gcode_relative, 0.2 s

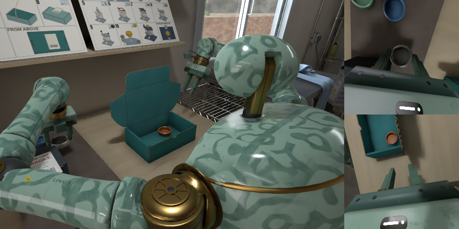R 574 -272 157, 0 48 -88, 100 0 0, 36. L 652 274 75, 28 0 -96, -1 -100 0, 58. Base. Camera -55 407 521, 65 -60 -47, -66 -75 5

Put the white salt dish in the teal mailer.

T2 G91 G1 X-24.5 Y-47.3 Z8.3 A-0.1 B-0.1 C-1.6 S47.9
